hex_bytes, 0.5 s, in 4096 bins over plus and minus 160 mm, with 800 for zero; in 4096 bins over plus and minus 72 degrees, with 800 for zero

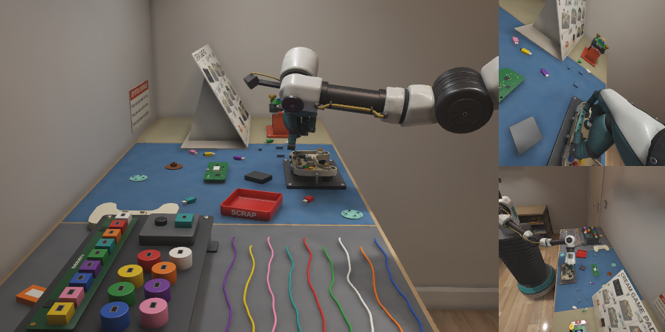R 100 306 1076, 0 100 0, 12 0 99, 27, tips 17 18 107, 16 75 108, 7 44 68, -10 41 61, -21 40 55. Base. Camera 372, 0 31 95, 100 0 0

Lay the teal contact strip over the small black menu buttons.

7137E588B8017FE7A3C20800800800800800800800800800800800800800800800800800800
